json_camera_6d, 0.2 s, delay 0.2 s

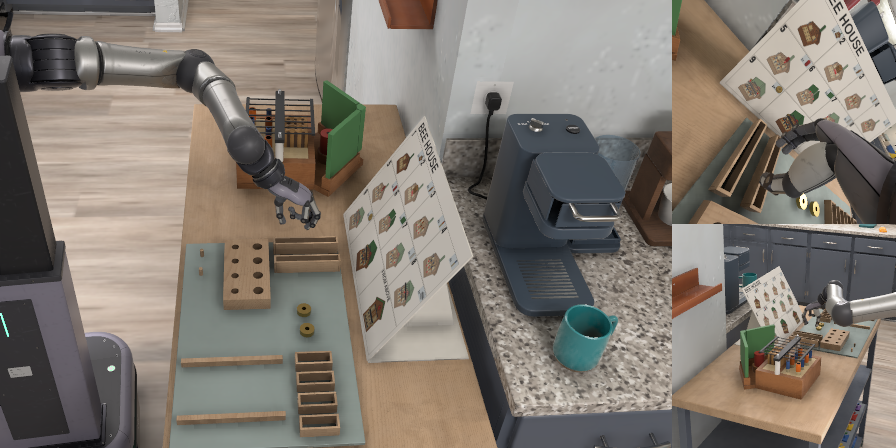R -82 -6 1496, -7 78 62, 99 11 -3, 38, tips 13 14 104, 20 65 105, 5 65 105, -8 34 55. Base. Camera 1897, 6 -76 -65
{"arm": {"position": [-0.082, -0.006, 1.496], "rotation": [0.095, -0.615, 0.782, 0.993, 0.113, -0.032], "gripper": 0.038, "thumb": [0.013, 0.014, 0.104], "index": [0.020, 0.065, 0.105], "middle": [0.005, 0.065, 0.105], "ring": [-0.008, 0.034, 0.055]}, "base": [0.000, 0.000, 0.000]}

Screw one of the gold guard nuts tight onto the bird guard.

{"arm": {"position": [-0.066, 0.084, 1.428], "rotation": [0.147, -0.626, 0.766, 0.987, 0.140, -0.075], "gripper": 0.038, "thumb": [0.013, 0.014, 0.104], "index": [0.020, 0.064, 0.105], "middle": [0.005, 0.065, 0.105], "ring": [-0.008, 0.034, 0.055]}, "base": [0.000, 0.000, 0.000]}
